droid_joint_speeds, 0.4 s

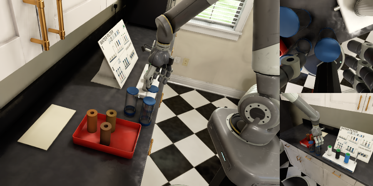R joints 44 17 -8 121 -9 50 64, 336 -347 1098, 0 0 -100, -67 -75 0, 69, tips 0 -48 176, 30 45 178, 0 44 178, -30 44 178. Torso joints 891. Camera 518 470 1640, -12 -79 -60, -99 4 14

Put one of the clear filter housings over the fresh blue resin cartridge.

[0.10, 0.12, 0.10, 0.03, 0.03, -0.18, 0.06, 0.55, 0.000, 0.000, 0.000, 0.000, 0.000, 0.000, 0.000, 0.000, 0.000, 0.000, 0.000, 0.000, -0.001]
